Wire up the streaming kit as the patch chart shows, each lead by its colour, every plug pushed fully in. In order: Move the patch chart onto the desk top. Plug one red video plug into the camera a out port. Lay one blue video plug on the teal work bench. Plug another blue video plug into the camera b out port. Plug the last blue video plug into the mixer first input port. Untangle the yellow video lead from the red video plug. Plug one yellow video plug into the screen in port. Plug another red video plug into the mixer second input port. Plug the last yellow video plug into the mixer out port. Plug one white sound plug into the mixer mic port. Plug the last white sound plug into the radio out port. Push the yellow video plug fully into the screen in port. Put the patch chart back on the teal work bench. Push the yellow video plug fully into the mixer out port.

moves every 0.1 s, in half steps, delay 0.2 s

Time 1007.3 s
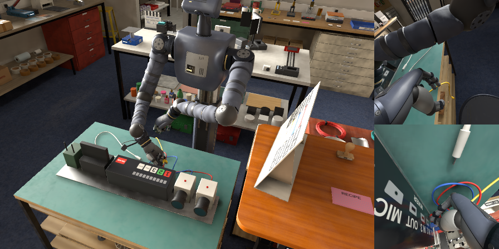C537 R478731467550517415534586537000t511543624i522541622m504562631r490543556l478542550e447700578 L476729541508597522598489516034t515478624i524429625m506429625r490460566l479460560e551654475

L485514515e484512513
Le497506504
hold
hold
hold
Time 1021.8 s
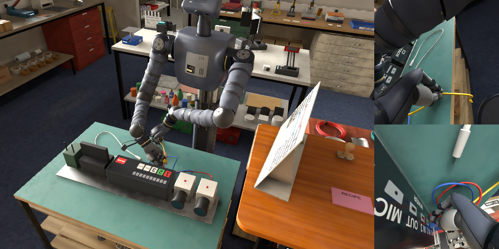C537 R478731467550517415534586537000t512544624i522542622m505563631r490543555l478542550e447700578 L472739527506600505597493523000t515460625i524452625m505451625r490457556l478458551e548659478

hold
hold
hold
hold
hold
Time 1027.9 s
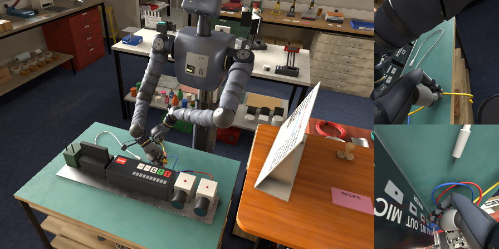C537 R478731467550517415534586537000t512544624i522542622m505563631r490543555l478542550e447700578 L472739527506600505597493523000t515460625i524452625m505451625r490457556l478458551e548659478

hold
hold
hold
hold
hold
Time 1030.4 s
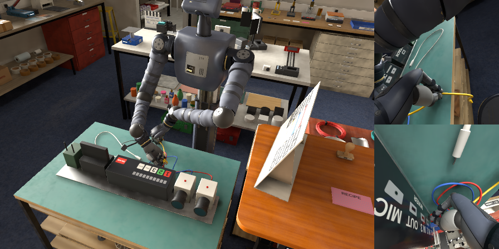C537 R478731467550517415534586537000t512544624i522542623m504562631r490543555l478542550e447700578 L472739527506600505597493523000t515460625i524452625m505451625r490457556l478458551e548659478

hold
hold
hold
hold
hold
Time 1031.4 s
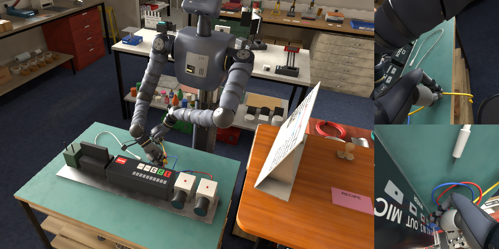C537 R478731467550517415534586537000t511543624i522542623m504562631r490543555l478542550e447700578 L472739527506600505597493523000t515460625i524452625m505451625r490457556l478458551e548659478

hold
hold
hold
hold
hold
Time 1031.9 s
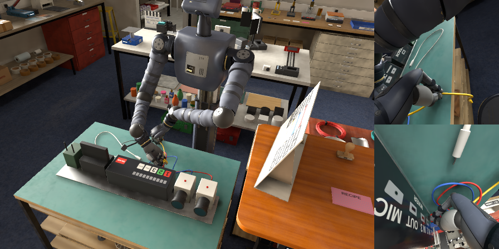C537 R478731467550517415534586537000t511543624i522542622m504562631r490543555l478542550e447700578 L472739527506600505597493523000t515460625i524452625m505451625r490457556l478458551e548659478

hold
hold
hold
hold
hold
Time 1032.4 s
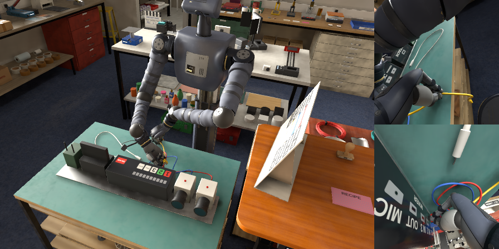C537 R478731467550517415534586537000t511543624i522542622m504562631r490543555l478542550e447700578 L472739527506600505597493523000t515460625i524452625m505451625r490457556l478458551e548659478

hold
hold
hold
hold
hold
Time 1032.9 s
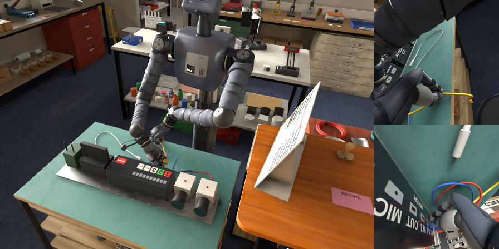C537 R478731467550517415534586537000t511543624i522542622m504562631r490543555l478542550e447700578 L472739527506600505597493523000t515460625i524452625m505451625r490457556l478458551e548659478

hold
R502498508504492503500
R504496516506482508500
R504492520509476513500
R506492524510470515500
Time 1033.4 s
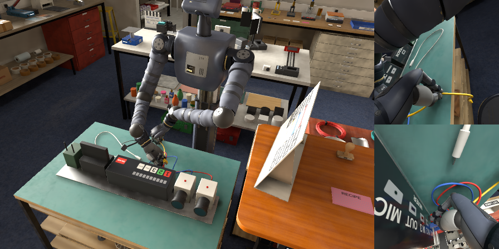C537 R479731468552518416533586539000t511543624i522542622m504562631r490543555l478542550e446699577 L472739527506600505597493523000t515460625i524452625m505451625r490457556l478458551e548659478

R507492526511468517500
R507494526511470517500e475478475
R507496521509474513500t505516494i499497499m501478490
R506498515507478510500t505515495i499498499
R506502511506480508500
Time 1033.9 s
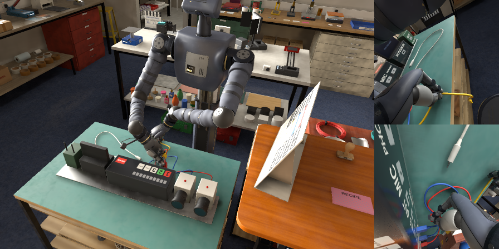C537 R481730474567532433511585552000t511543624i522542622m504562631r490543556l478542550e440695572 L472739527506600505597493523000t515460625i524452625m505451625r490457556l478458551e548659478

R505504509506482508500t505516494
R502504508506484508500t505515494
R502506508506484508500m498478490
R503506505506484508500
R504506507505484509500
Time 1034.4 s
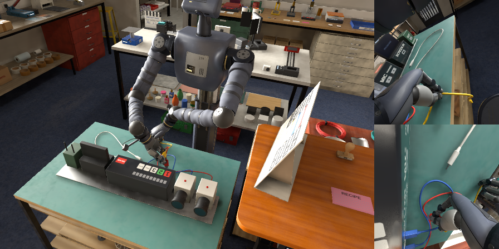C537 R483731479576543451491581558000t512543624i522542623m508562631r490543556l478542550e438691567 L472739527506600505597493523000t515460625i523452625m505451625r490457556l478458551e548659478

R502506508505484509500t506519493i499497499m495476489
R504506507506484508500t507522490i498496498m494475487
R504506507506484508500t507524490m493474487
R504506507505484509500i498496498
R502508508506484508500t509524490
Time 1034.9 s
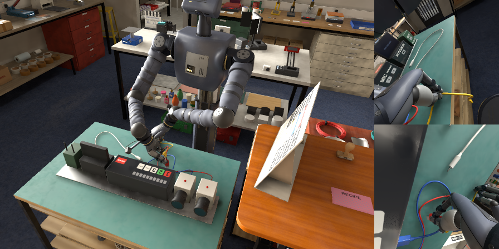C537 R483733481578552466476576560000t511543624i521540622m511562631r490543556l478542550e438689561 L472739527506600505597493523000t515460625i523452625m505451625r490457556l478458551e548659478

R503506505506484508500i500495498
R504506507505484509500e499486480
R503504505504486507500t512525489m493474486e493484483
R500502504
R499500503501498502500t514525489
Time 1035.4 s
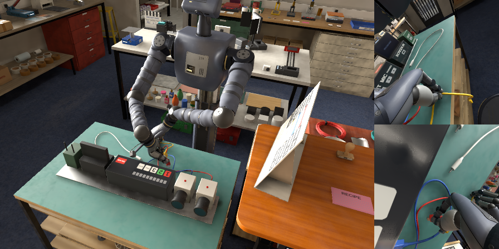C537 R484735484578559481461571559000t508542624i519539621m512562631r490543556l478542550e439686556 L472739527506600505597493523000t515460625i523452625m505451625r490457556l478458551e548659478

hold
hold
hold
hold
hold
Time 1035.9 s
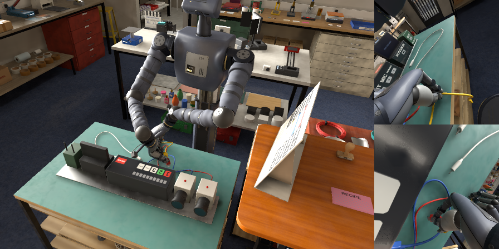C537 R484735485578561484458569558000t508542624i519540622m508562630r490543556l478542550e438685555 L472739527506600505597493523000t515460625i523452625m505451625r490457556l478458551e548659478

Rt515525489m497475487
hold
hold
hold
Rt516526489m495474487
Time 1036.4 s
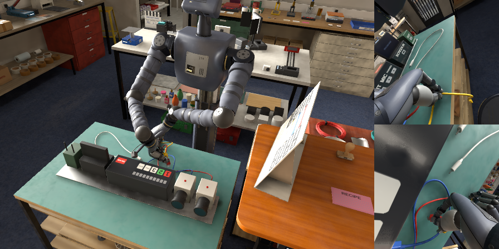C537 R484735484578561484458569558000t509542624i519540622m509562630r490543556l478542550e438685555 L472739527506600505597493523000t515460625i523452625m505451625r490457556l478458551e548659478

R500500500
hold
hold
Rt517526488m495473486
hold
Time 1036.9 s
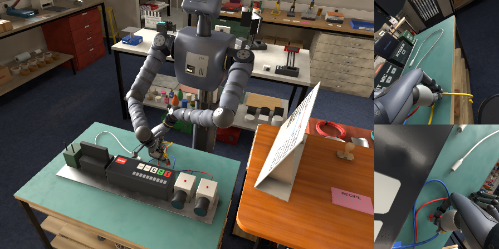C537 R484736484578561484458569558000t509542624i519540622m509562630r490543556l478542550e438685555 L472739527506600505597493523000t515460625i523452625m505451625r490457556l478458551e548659478

hold
hold
Rt518526488m497474487
hold
Rt513519493m498481492
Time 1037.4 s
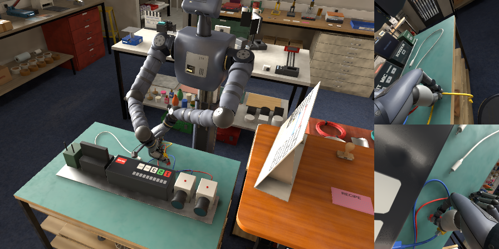C537 R484735484578561484458569558000t509542624i519540622m508562630r490543556l478542550e438685555 L472739527506600505597493523000t515460625i523452625m505451625r490457556l478458551e548659478

Rt504505499i501499500m500494498
Rt500499500i500501500m502501500
Rt500498500i499502500m501502499
Rt501497500i498505501m501503499
Rt502496500i499508502m500504499
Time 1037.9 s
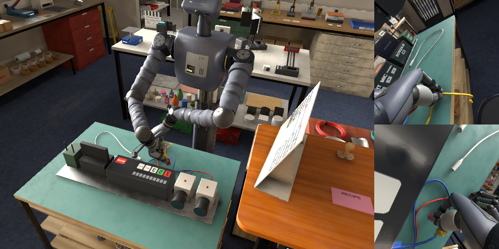C537 R484735484578561484458569558000t508541624i519540622m507563631r490543556l478542550e438685555 L472739527506600505597493523000t515460625i523452625m505451625r490457556l478458551e548659478

Rt505488500i499521503m499507496r500499502l500499501
Rt507488501i500521504m498506495r500498506l501498505
Ri503521503m499502496r500498505l501497507
Rt504496500i503517502m499496496r500498507l500499504
Rt502499500i506520503m500492497
